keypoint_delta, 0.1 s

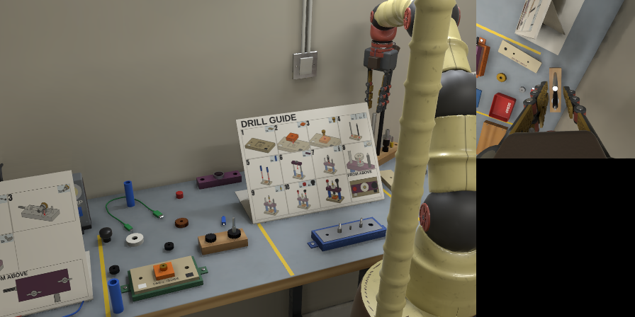R 434 536 1463, 0 100 0, -70 0 71, 32. Base. Camera 765, -1 44 90, 100 3 0

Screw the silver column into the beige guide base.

R500526499499500501499500501 B500500500
